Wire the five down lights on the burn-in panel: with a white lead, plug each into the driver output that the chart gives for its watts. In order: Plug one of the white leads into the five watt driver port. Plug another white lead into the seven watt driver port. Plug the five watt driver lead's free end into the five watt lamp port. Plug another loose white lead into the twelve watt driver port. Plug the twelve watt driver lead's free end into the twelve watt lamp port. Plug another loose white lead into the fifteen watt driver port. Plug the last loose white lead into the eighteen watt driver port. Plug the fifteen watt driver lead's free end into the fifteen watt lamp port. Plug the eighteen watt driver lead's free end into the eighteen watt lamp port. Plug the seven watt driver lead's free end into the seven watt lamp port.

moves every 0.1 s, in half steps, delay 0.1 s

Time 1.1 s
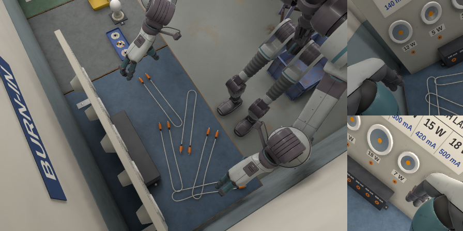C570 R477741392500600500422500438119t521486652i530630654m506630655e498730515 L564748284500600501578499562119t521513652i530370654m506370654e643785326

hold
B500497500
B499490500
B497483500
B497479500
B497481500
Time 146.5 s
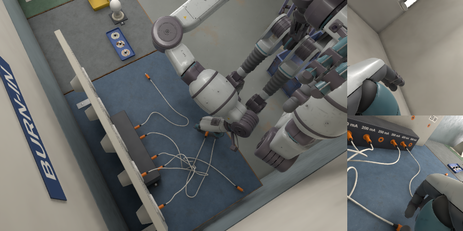C570 R548801339500600501409500541007t524539633i526578635m508554593e502712406 L555595293421527445523596515119t521514652i530370654m506370654e593715301

R499528496
R500522500
R501514502
R500506500
hold
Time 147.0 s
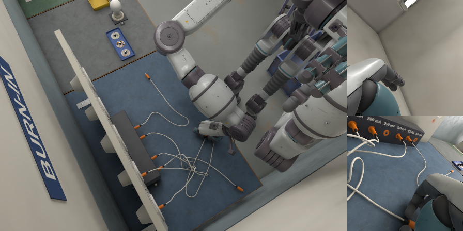C570 R548807338500600500409500541007t524539633i526578634m508554593e503714406 L555595293421527445523596515119t521514652i530370654m506370654e592715301

Rt500502500i500500501
Rt500505500i500496501
hold
hold
Rt500503500i501496501
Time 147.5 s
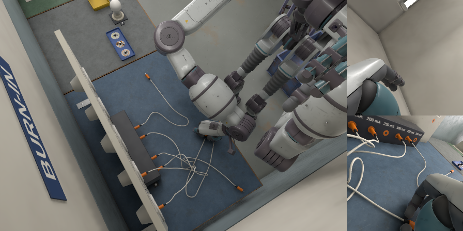C570 R547807338500600500409500541001t525543633i527575635m508554593e503714406 L555595293421527445523596515119t521514652i530370654m506370654e592715301

Ri500496501
Rt499503500i500496501
Rt499503500i500496501
Rt500504500i501495501
Rt501503498i501496498m500500499
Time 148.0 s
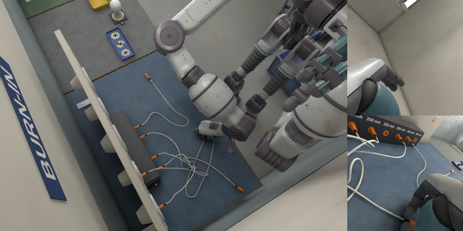C570 R547806338500600500409500541000t524547634i527572635m508554593e503714406 L555595293421527445523596515119t521514652i530370654m506370654e592715301

Rt502513492i502487492m500500497
Rt504522486i504479486m500499496
Rt504524485i505478486m500500496
Rt504521488i505479487m500500496
Rt504521487i504478486m500500496
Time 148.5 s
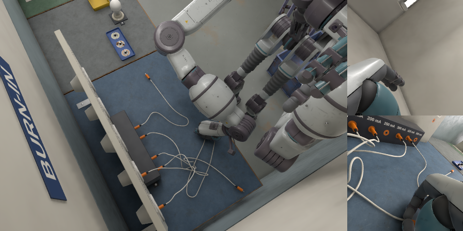C570 R548807338500600500409500541000t524551631i528569634m509554588e503715406 L555595293421527445523596515119t521514652i530370654m506370654e593715301

Rt505522486m500500496
Ri505477485m500500496
hold
Rt504520488i504479487m500500496
Rt504518490i504481489m500501497
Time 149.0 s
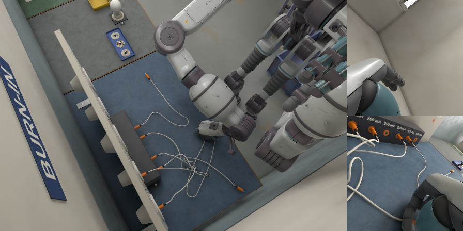C570 R548807338500600500409500541000t524551631i528569634m509554583e503714406 L555595293421527445523596515119t521514652i530370654m506370654e592715301

Rt503517491i503483490
hold
R501500502500498500500t503514493i503486492m500500501
R497492503500496500500
R491482505500490500500
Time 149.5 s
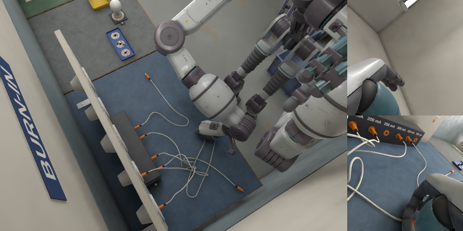C570 R548807338500600500408500540000t523550632i527569635m509555581e503714406 L555595293421527445523596515119t521514652i530370654m506370654e592715301

R481468509497478500500t503512494i503487493m500500502
R469462514496466501500t502509495i502490495e462442533
R456458520493454501500t502508496i501491496m500500503e451430551
R446460523493446501500e443424568
R439466527494444500500t502509496i500490495m500500502e440428584
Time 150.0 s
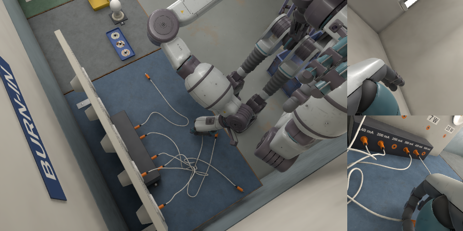C570 R538797342500600496400500507000t523550633i529568635m509555584e493699417 L555595293421527445523596515119t521514652i530370654m506370654e593715301

R436468527494444500500t503510495i501489494e443430595
R434472528493444498500t503511495e446436608
R434476528493442498500e451442617
R434480528493442498500t503512494i501488493e456450626
R431482528493444495500t503513493i501487492e464454629
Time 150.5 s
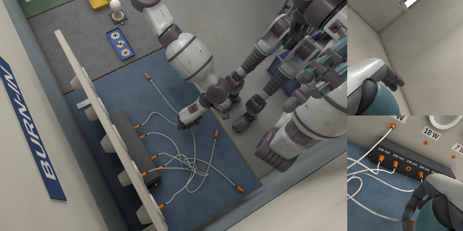C570 R522790348503600492410499456000t523550633i528568636m509555585e480683444 L555595293421527446523596515119t521514652i530370654m506370654e593715301

R429486528493444495500e473456627
R430488526493444495500e480468626
R430490526495444494500t504515492i503485491m500500499e487492625
R430492526496444493500e492506621
R430498526496444493500e498502598
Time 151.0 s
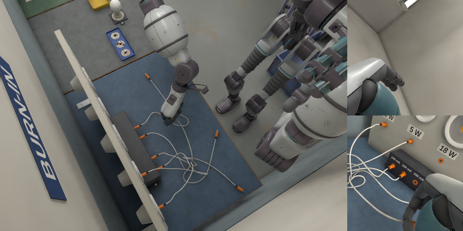C570 R506787355511599492439500421000t523550633i528568636m509555584e475677475 L555595293421527445523596515119t521514652i530370654m506370654e593715301

R435500523496450493500t503516491i502484490m500500499e501484562
R452498512495464494500
R473500505496478495500t504517490i503483489
R481502503499486496500
R484502503500486497500t505518489i504482488m500500499
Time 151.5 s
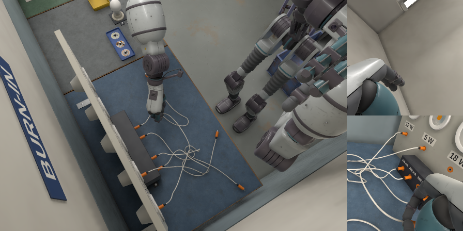C570 R494787359518598494471500404000t522550633i527568636m509555583e476670481 L555595293421527445523596515119t521514652i530370654m506370654e593715301

R483502504500486500500
R485504508502486499500t505519488i504481487e508452464
R487504509502486496500e510452460
R483502502500488497500t505520488i504480487m500500499e508466467
R479504494498486501500e493536519
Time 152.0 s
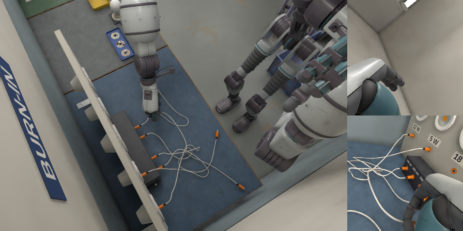C570 R490788361520598497483500401000t523551633i528568636m509555582e478659473 L555595293421528445523596515119t521514652i530370654m506370654e592715300

R474500501500482500500t505521487i504479486e483602578
R472508517500482497500e486620584
R472504517499482496500t505522486i504478485m500500499e494594561
R477506510500480497500
R476506505499478498500t506523485i505477484
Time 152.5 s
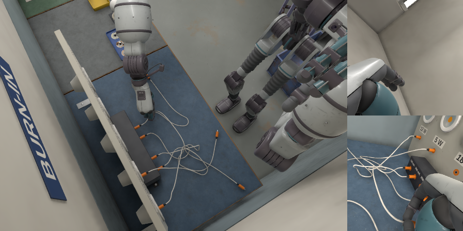C570 R484789363522598500500500400000t523551633i528568636m509555581e475682488 L554595294421527445523596515119t521514652i530370654m506370654e592715301

R466516506500470497500
R453524507499462496500
R453530504500464494500t506524484i505476483m500501499
R462530499500472497500
R476524494500482500500t506525483i505475482
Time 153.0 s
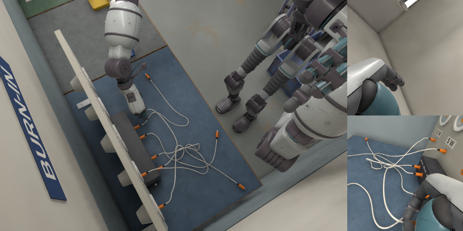C570 R474794364524597507528500404000t523551633i528568636m509556580e476699485 L554595293421528445523596515119t521514652i530370654m506370654e593715301

R486518496500492500500
R495510497t506526482i505474481m500500499
hold
hold
hold
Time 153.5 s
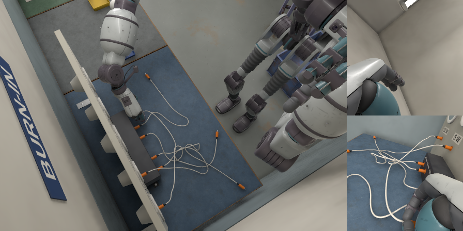C570 R472797363524597507531500405000t523551633i528568636m509556579e476702482 L555595293421527445523596515119t521514652i530370654m506370654e593715301

R499498498498500504500
R496494498498500507500
R493492498498500513500
R492490497496500517500
R490492495495500515500
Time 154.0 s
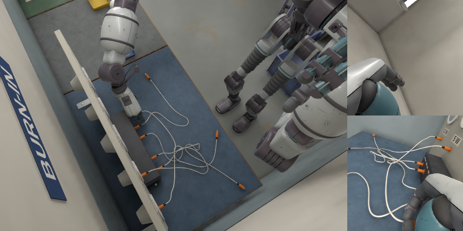C570 R470796363516599505531500405000t523551633i528568636m509556579e476699484 L555595293421527445523596515119t521514652i530370654m506370654e593715301

R489496494496500511500
R490502495498500507500
R495504497
hold
R500500500
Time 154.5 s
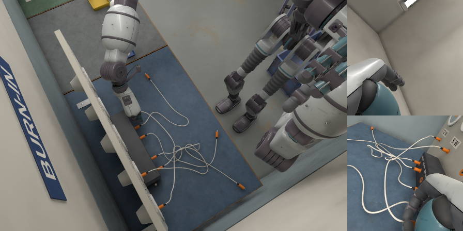C570 R468796362510599504531500405000t523551633i528568636m509556579e476698484 L555595293421527445523596515119t521514652i530370654m506370654e593715301

hold
hold
R496506498
R490512495500500497500
R490512495
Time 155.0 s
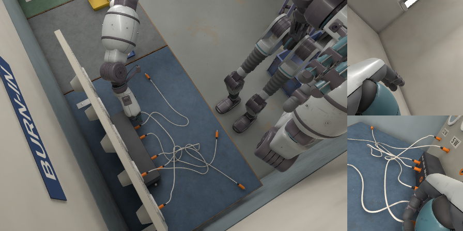C570 R467797361511599504531500405000t523551633i528568636m509556579e476699483 L555595293421527445523596515119t521514652i530370654m506370654e593715301

R492508497
R493504498
R493504498
hold
R496502498
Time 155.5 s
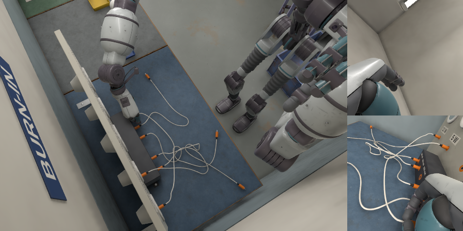C570 R466798361511599503531500405000t523550633i528568636m509556579e476701482 L555595293421527445523596515119t521514652i530370654m506370654e593715301

hold
hold
hold
R496500498500500503500
R497500497497500508500t506523485i505477484m500500499
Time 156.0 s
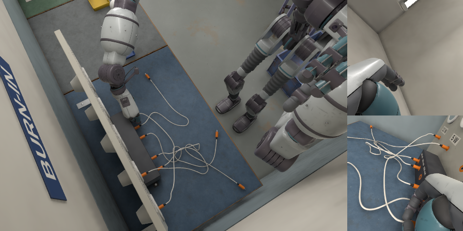C570 R466798361509600503532500405000t523550633i528568636m509556579e476700482 L555595293421527445523596515119t521514652i530370654m506370654e593715301

R499498498493500519500t505520488i504480487e498474513
R499496498491502529500t504516491i503483490
R497492497489502536500t504514492i503486491
R499492496488500535500t504512493i503487492
R499490496491498524500t503512494i502488493
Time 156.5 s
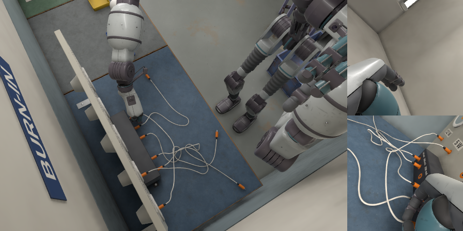C570 R465798360483598494531500405000t524550634i530568637m509556578e475691486 L555595293421527445523596515119t521514652i530370654m506370654e593715301

Rt502511494i500489493
Ri499490493
Rt503511494
Rt504513493i503487492m500500501
R492494494t505521488i505480486m500500502
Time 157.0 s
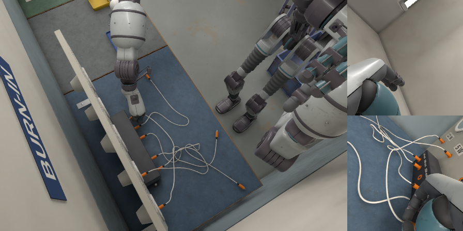C570 R465798360482598494532500405000t523549634i528568637m509556578e475690486 L555595293421527445523596515119t521514652i530370654m506370654e593715301

R491494492t506528482i506474480
R489494491t506528481i505474479
R485494489t506528481m500500499
R481494487
R481494487
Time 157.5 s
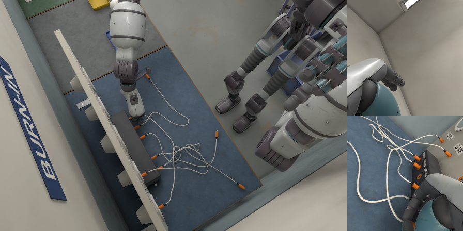C570 R464798360482598494532500405000t523549634i528567637m509556579e475691485 L555595293421527445523596515119t521514652i530370654m506370654e593715301

R487494488
hold
hold
R496496495500500500500e499492498
R501498502t506528482i506475480e498490501
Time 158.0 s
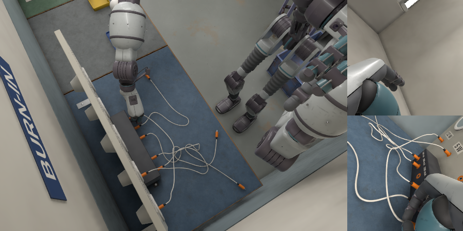C570 R464798360482598494531500405000t523549634i528567637m509556579e475690485 L555595293421527445523596515119t521514652i530370654m506370654e593715301

R504500502t505520488i504482486m500499503e500494503
R503496500t503504495i501496494m500500507e500498500
Rt502493499i499507498m500497510
Rt502491500i499509499m500499510
Rt502490502i499509500
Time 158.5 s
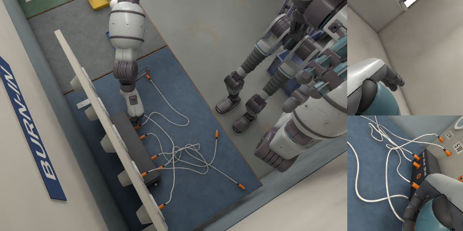C570 R465797360482598494531500405000t524543633i527574635m509553590e475689485 L555595293421527445523596515119t521514652i530370654m506370654e593715301

Rt500495501i499504500
Rt500499500m500501502
Ri500499500
R503494503t500499500i500501500
R507486508502502499500
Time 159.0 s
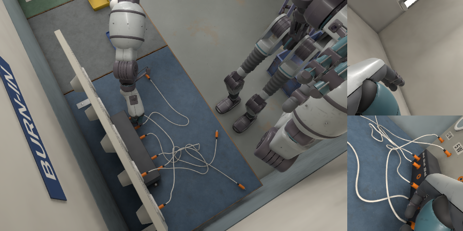C570 R465797360482598494531500405005t524540633i526577635m509554593e475689485 L555595293421528445523596515119t521514652i530370654m506370654e593715301

R510476518500512497500
R515468532500524497500
R514470549502534496500e506472556
R514476562502540493500e511510583
R511486570501546492500e516538595
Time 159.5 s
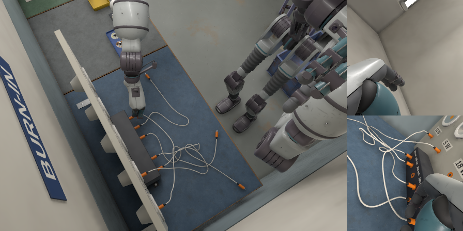C570 R468790370485599499509501400007t524539633i526578635m509555593e476684497 L555595292421527445523596515119t521514652i530370654m506370654e593715301

R508490576499552493500
R507494581499554493500
R507498584499554493500
R507498584498554494500
R506500583498554494500
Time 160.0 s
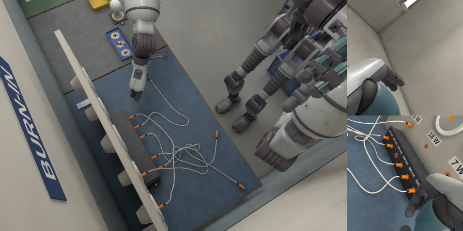C570 R470789391492600503462500408007t524539633i526578635m509555593e483693521 L555595293421527445523596515119t521514652i530370654m506370654e593715301

R507504581498554494500e528510566
R507508581498554494500
R509510580498552494500
R508510573496550495500
R507514563496546495500
